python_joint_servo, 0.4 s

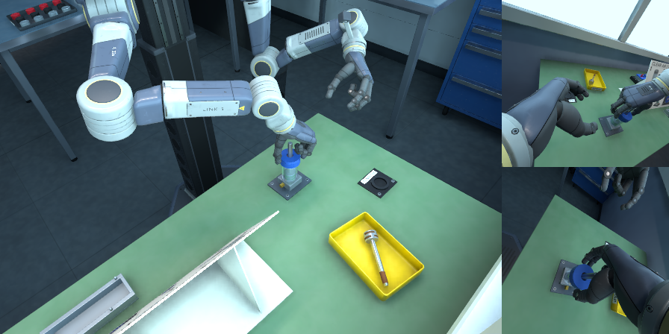R joints 27 79 -100 85 89 -54 -21, 470 -20 110, -4 -18 -98, 22 96 -18, 58, tips 15 10 125, 24 84 126, 7 83 126, -10 41 64, -22 39 57. L joints 9 14 21 103 56 -93 5, 471 170 187, 0 -82 -57, -100 1 0, 58, tips 15 -10 124, 24 -83 125, 7 -83 125, -10 -40 66, -21 -39 60. Torso joints 621. Base. Camera 901 -481 751, -54 41 -73, 66 75 -7
right.servo_j([0.472, 1.377, -1.742, 1.483, 1.551, -0.945, -0.365])
right.gripper.move(0.058)
right.move_thumb(0.015, 0.010, 0.125)
right.move_index(0.024, 0.084, 0.126)
right.move_middle(0.007, 0.083, 0.126)
right.move_ring(-0.010, 0.041, 0.064)
right.move_little(-0.022, 0.039, 0.057)
left.servo_j([0.155, 0.242, 0.364, 1.795, 0.975, -1.618, 0.083])
left.gripper.move(0.058)
left.move_thumb(0.015, -0.010, 0.124)
left.move_index(0.024, -0.083, 0.125)
left.move_middle(0.007, -0.083, 0.125)
left.move_ring(-0.010, -0.040, 0.066)
left.move_little(-0.021, -0.039, 0.060)
torso.move(0.621)
base.move(0.000, 0.000, 0.000)

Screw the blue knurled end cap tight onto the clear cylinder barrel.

right.servo_j([0.314, 1.335, -1.628, 1.191, 1.840, -1.314, -1.374])
right.move_index(0.024, 0.083, 0.126)
right.move_middle(0.006, 0.083, 0.126)
right.move_ring(-0.010, 0.040, 0.066)
right.move_little(-0.021, 0.040, 0.059)
left.servo_j([0.155, 0.243, 0.364, 1.796, 0.975, -1.619, 0.085])
left.move_middle(0.006, -0.083, 0.126)
